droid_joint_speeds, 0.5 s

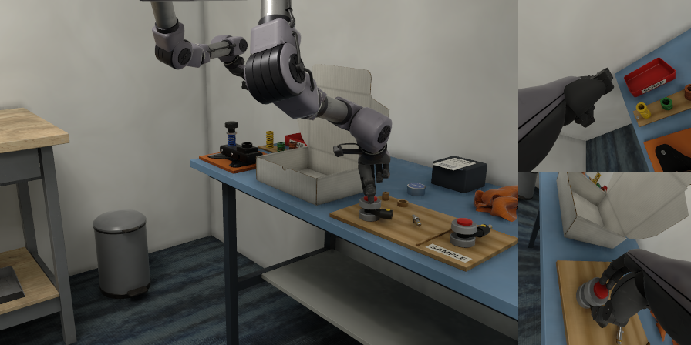R joints -35 22 108 37 -37 -44, 262 -334 884, 9 -12 -99, 81 59 0, 39, tips 14 19 124, 23 72 124, 5 73 125, -11 40 66, -27 38 59. L joints 21 19 73 22 -58 -7, 593 424 1006, 0 0 -100, -100 0 0, 0, tips 55 -91 68, 30 -143 97, 5 -40 64, -20 -145 97, -44 -122 85. Torso joints 678. Base. Camera -855 -1005 1342, 69 66 -30, 69 -73 -1

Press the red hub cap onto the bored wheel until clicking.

[0.00, 0.00, 0.01, 0.00, 0.00, 0.01, 0.56, 0.000, 0.000, 0.000, -0.001, 0.006, 0.003, 0.000, 0.004, 0.000, 0.000, 0.000, 0.000, 0.000, 0.000, 0.000, 0.00, 0.00, 0.01, 0.00, 0.00, 0.00, 1.00, 0.000, 0.000, 0.000, 0.000, 0.000, 0.000, 0.000, 0.000, 0.000, 0.000, 0.000, 0.000, 0.000, 0.000, 0.000, -0.001, 0.000, 0.000, 0.000]
